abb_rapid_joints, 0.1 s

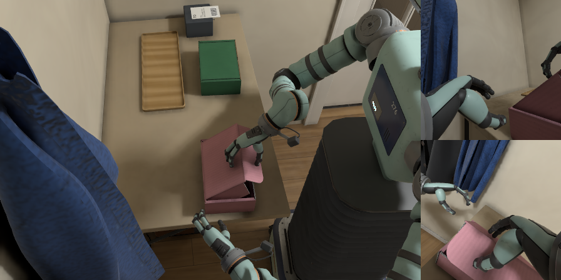R joints 45 15 -45 121 56 -126 113, 417 33 1007, 7 26 -96, 100 4 9, 56, tips 13 5 104, 18 73 105, 3 73 105. L joints 39 63 -60 91 17 30 74, 510 172 958, 12 -87 -48, -81 19 -55, 46, tips 12 -10 104, 18 -69 105, 4 -68 105. Torso joints 299. Base. Camera 514 599 1881, -1 -59 -80, -100 2 -1
T_ROB_R: MoveAbsJ [45.2,14.9,-44.8,121.5,56.3,-125.6,113.2], vmax, fine, tool0;
T_ROB_R: g_MoveTo 55.8;
T_ROB_R: Set_thumb [12.8,4.6,104.5];
T_ROB_R: Set_index [17.7,73.1,105.3];
T_ROB_R: Set_middle [3.3,73.0,105.2];
T_ROB_L: MoveAbsJ [38.8,63.1,-60.5,91.2,17.4,30.4,73.8], vmax, fine, tool0;
T_ROB_L: g_MoveTo 46.0;
T_ROB_L: Set_thumb [12.4,-9.9,104.1];
T_ROB_L: Set_index [17.5,-68.6,105.4];
T_ROB_L: Set_middle [3.5,-68.4,105.4];
Set_torso [298.8];
Set_base [0.0,0.0,0.0];

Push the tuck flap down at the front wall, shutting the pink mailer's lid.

T_ROB_R: MoveAbsJ [45.1,15.0,-44.8,121.5,56.2,-125.4,113.1], vmax, fine, tool0;
T_ROB_R: g_MoveTo 54.2;
T_ROB_R: Set_thumb [12.8,6.5,103.6];
T_ROB_R: Set_index [17.7,73.3,105.3];
T_ROB_R: Set_middle [3.3,72.7,105.2];
T_ROB_L: MoveAbsJ [48.5,61.6,-70.2,85.8,20.2,27.0,88.1], vmax, fine, tool0;
T_ROB_L: g_MoveTo 46.1;
T_ROB_L: Set_thumb [12.5,-9.6,104.2];
T_ROB_L: Set_index [17.6,-68.4,105.4];
T_ROB_L: Set_middle [3.5,-68.6,105.4];
Set_base [0.0,0.1,0.0];
